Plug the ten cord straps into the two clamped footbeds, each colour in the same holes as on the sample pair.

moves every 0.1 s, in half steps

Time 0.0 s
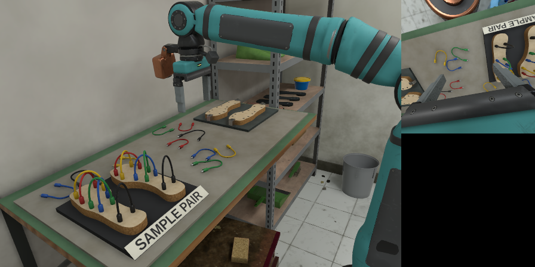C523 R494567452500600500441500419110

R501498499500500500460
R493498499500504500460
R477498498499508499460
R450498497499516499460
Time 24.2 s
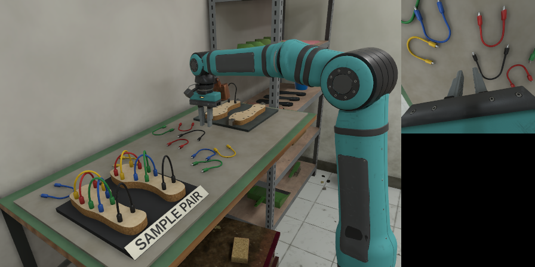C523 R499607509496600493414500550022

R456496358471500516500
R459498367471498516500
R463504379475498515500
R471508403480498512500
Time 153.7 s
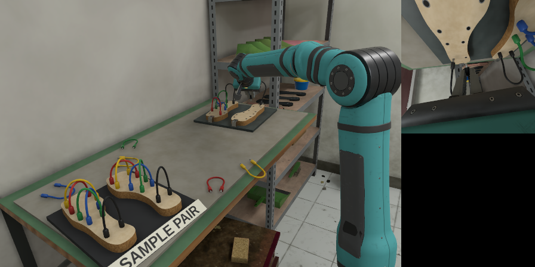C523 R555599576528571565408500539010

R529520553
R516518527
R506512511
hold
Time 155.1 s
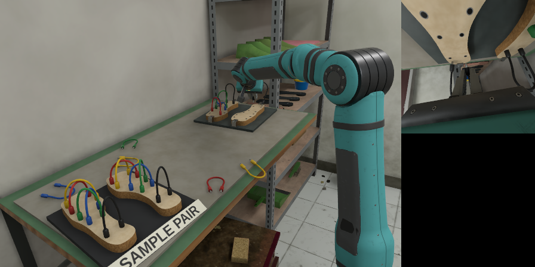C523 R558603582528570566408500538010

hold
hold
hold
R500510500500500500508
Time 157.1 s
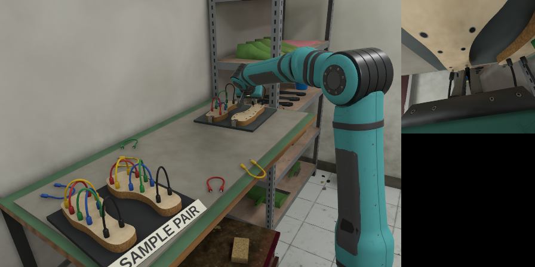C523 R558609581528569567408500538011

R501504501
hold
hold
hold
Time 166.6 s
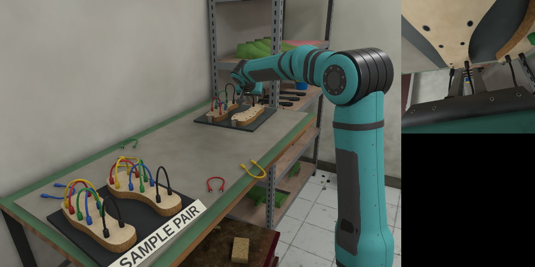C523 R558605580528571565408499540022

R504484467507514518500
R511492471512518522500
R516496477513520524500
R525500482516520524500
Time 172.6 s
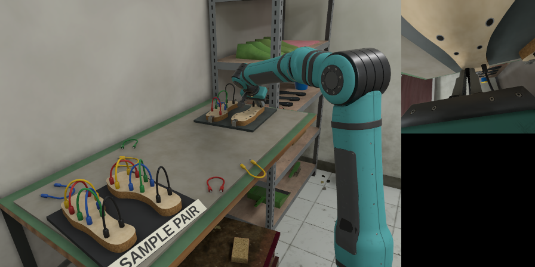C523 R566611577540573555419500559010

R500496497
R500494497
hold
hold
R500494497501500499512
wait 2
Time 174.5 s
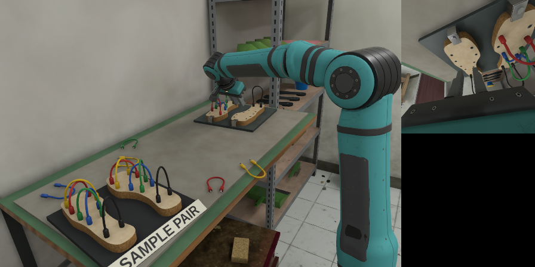C523 R535599546540580544427499569022

R370492393481524517500
R369492394482524519500
R368492395482524519500
R368492395483524520500
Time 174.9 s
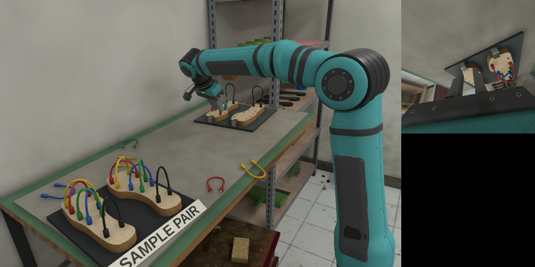C523 R512598528536588530438499578022

R366490394483524520500
R366492394483524520500
R365492396485522522500
R366492397485522522500
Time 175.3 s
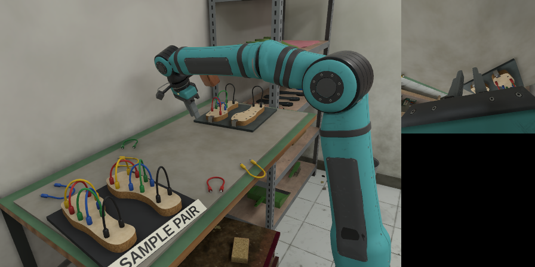C523 R488597511529594518449499586022

R366490397488524521500
R366490397488524521500
R365490396489524523500
R366490397488524524500
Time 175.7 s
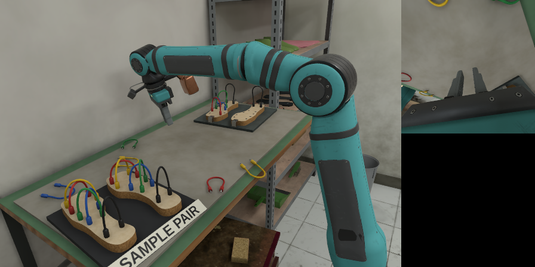C523 R465595493518598508462499593022

R365490398489524526500
R363490400491524524500
R363490400492524526500
R363490400492522526500
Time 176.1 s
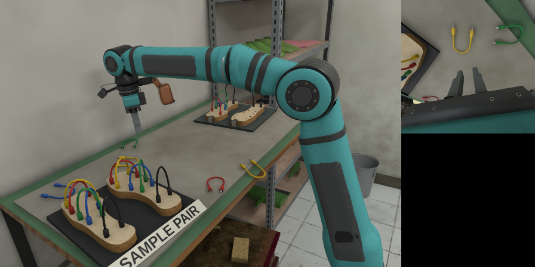C523 R441594476505600502476499597022

R363490400492522526500
R363488400495524526500
R362488401495524526500
R363488403496524527500
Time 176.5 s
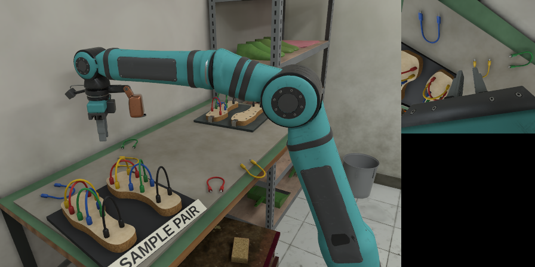C523 R417592459491600500490499600022

R365490404498522526500
R371502412498522526500
R382520423499518521500
R403546443499514518500
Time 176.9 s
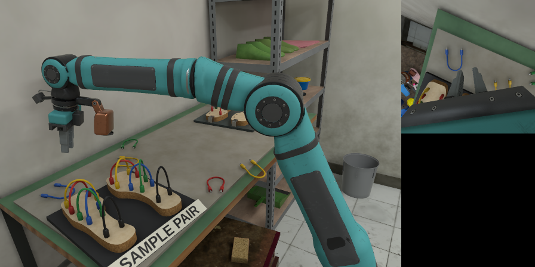C523 R395593444478598501503499600022

R426574465
R450584483499506507500
R472578495
R487556499
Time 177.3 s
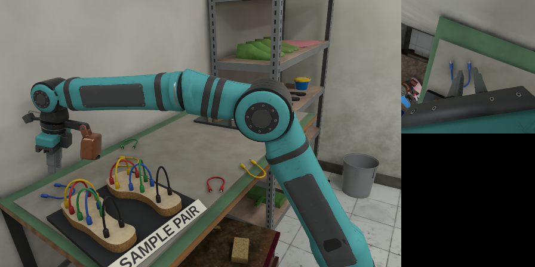C523 R386607441475597502506500600022

R497528500
R501510501
hold
hold
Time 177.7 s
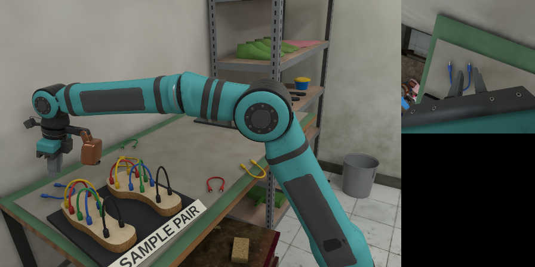C523 R385610441474597502506500600022

R503498500
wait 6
R504496504
hold
hold
hold
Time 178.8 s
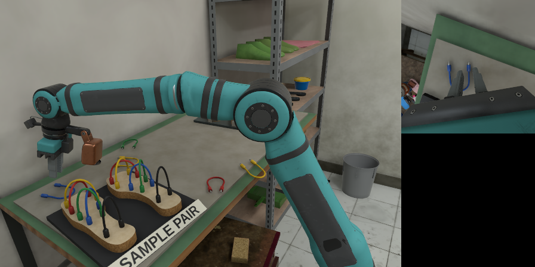C523 R386610441474597502506500600022

hold
R504508501500500500504
R504522501
R504538501
R504546501501502501500
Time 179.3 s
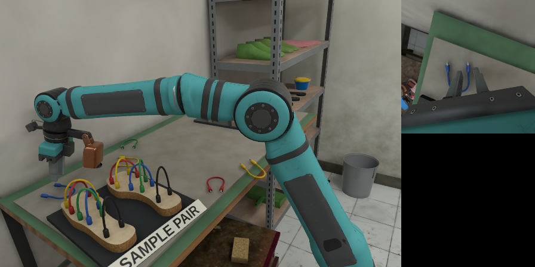C523 R386614441475597502506500600026

R504542501
R504532501
R504518501
R501508501
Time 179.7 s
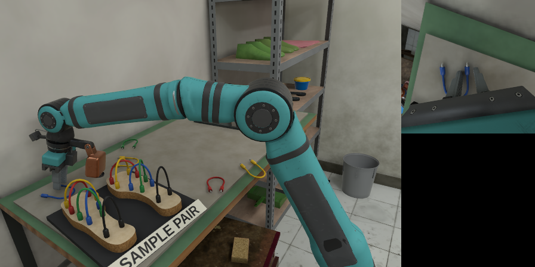C523 R386621441474597502507499600026

hold
hold
R501500501500500500474
hold
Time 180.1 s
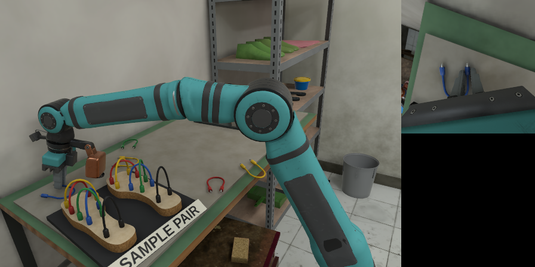C523 R386621441474597502507500600011

hold
hold
R503492500
R503480500500500500500
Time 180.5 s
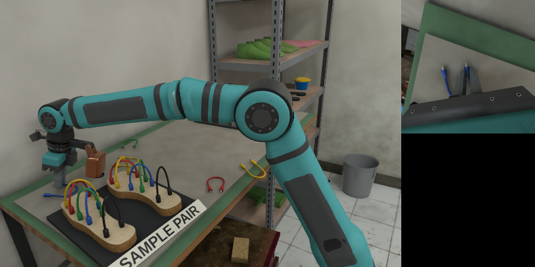C523 R386621441474597502507500600010

R507454504
R513422507499496499500
R523394514500494497500
R529372519500492494500
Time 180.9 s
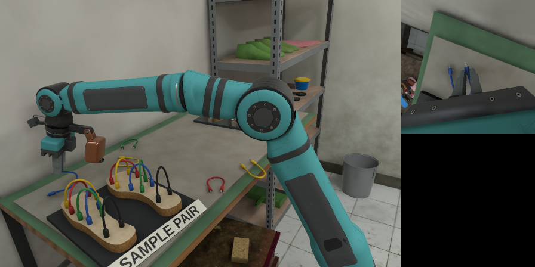C523 R388607443475597501505500600010

R540368527500488494500
R552374536500484492500
R570398548500478489500
R589426563501472484500
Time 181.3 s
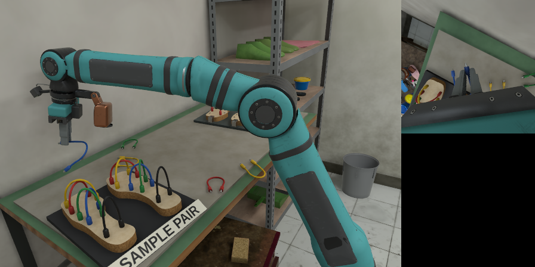C523 R398587449481598499494500600010

R608456575502468480500
R622478586505464477500
R629492590507460476500
R634498595507458476500
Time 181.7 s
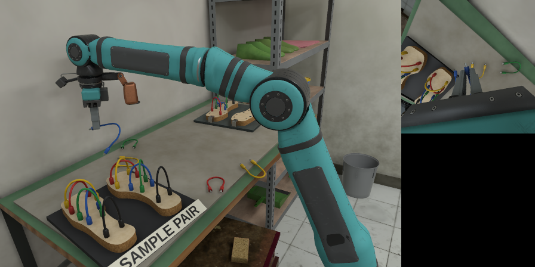C523 R418583464494600499471499596010

R634498597509458476500
R634498597511460477500
R632498599511460477500
R632498599514460477500
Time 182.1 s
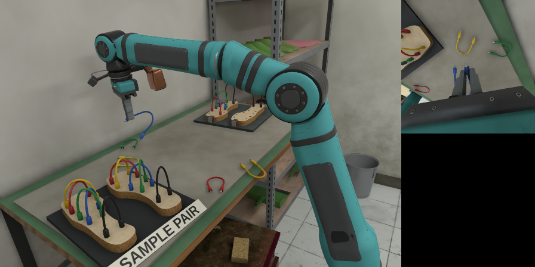C523 R441583481507600504448500586010

R631498600515458478500
R632498599517458480500
R631496600518458481500
R631496600519458483500
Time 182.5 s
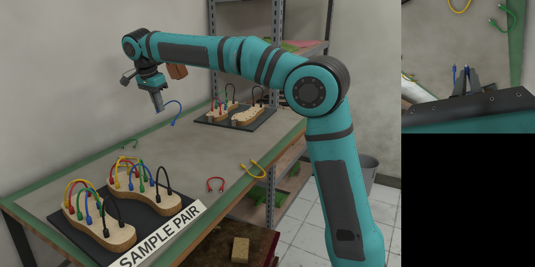C523 R464583498516597516428500570010

R630496602521458484500
R630496602521458484500
R627498602522460485500
R627498602524458487500
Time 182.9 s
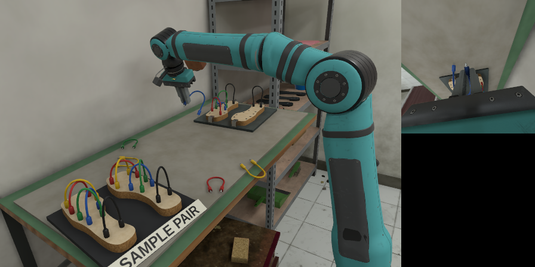C523 R486583516518593531413500550010

R625496600524458490500
R625494600525458491500
R622496601524458492500
R621496599525458494500
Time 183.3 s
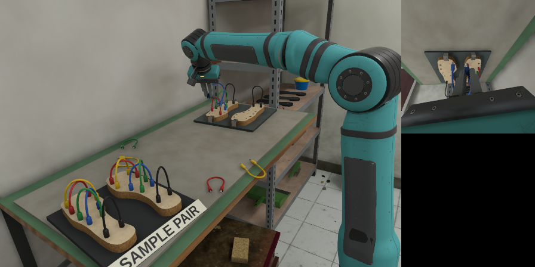C523 R508582534513587547404500526010

R618504599527458495500
R615514596528458497500
R610532591527458498500
R605552587525460499500
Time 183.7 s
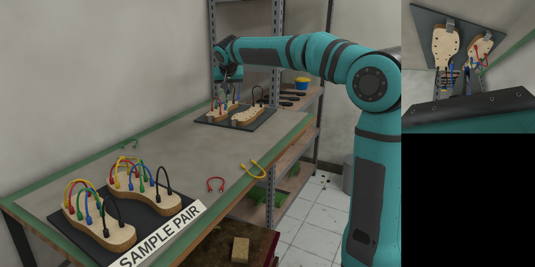C523 R528586550501579562400500501010

R594566579524462501500
R581574569521466501500
R563568552517472502500
R545556534511482503500
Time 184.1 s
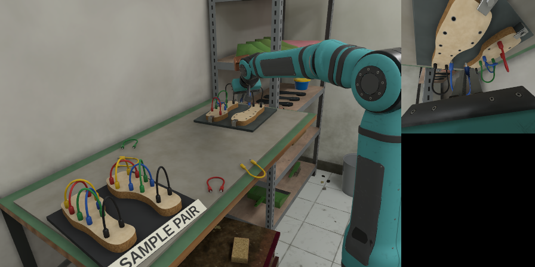C523 R541598562487571569402500482010

R526538519509490503500
R511520505
R503508500
R500502497
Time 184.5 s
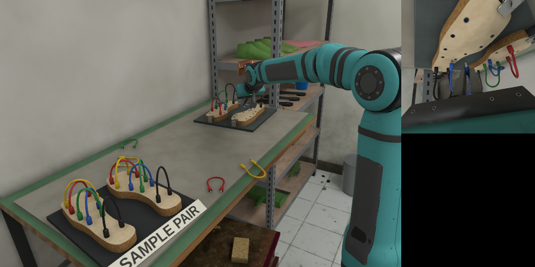C523 R544602564485569570402500479010

hold
hold
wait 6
R500496494
hold
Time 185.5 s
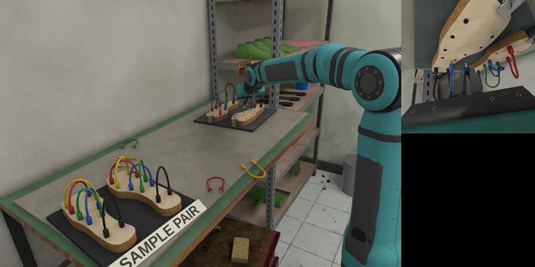C523 R544602564485569570402500479010

hold
hold
R497512497500500500508
R496526499
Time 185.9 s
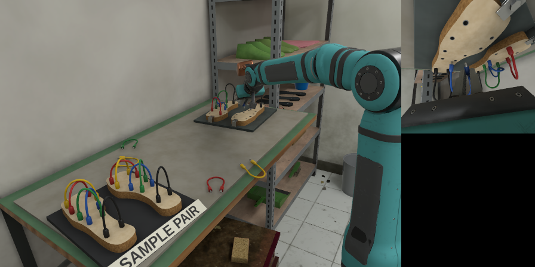C523 R543604563485569570402500479011

R494530503
R497522506
R499512504
R500508503
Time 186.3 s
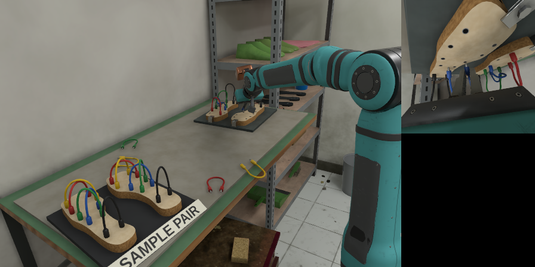C523 R543608565485569570402500479011

R499506501
R500504500
R501502493
R503500486
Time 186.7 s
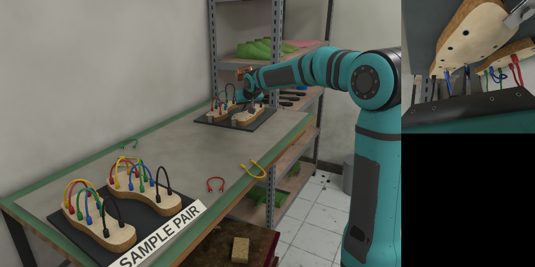C523 R543609565485569571402500479011

R504498482
R504498482
R502498483499500499508
R503500486
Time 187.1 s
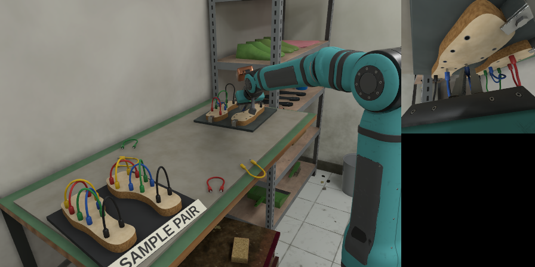C523 R543608563485569571402500479011

hold
hold
R500502500
hold
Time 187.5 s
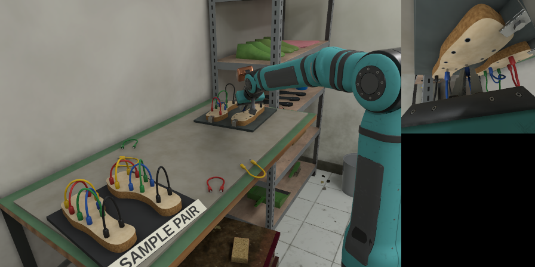C523 R543608562485569571402500479011

hold
hold
hold
R500502500497498500490
R500504503
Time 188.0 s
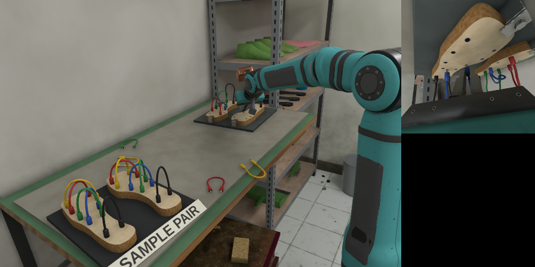C523 R543609562485569570402500479010

R500510503
R500516503
R499522504497500500500
R497528506494500500500
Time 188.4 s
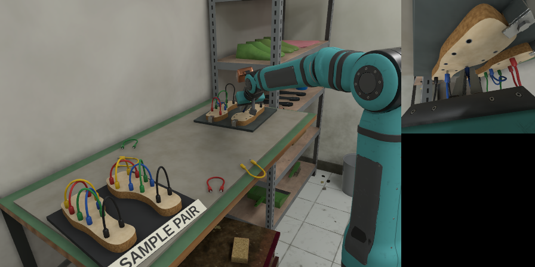C523 R543610563484570570402500478010

R497528506493500499500
R497524506
hold
hold
R499516504499500499500
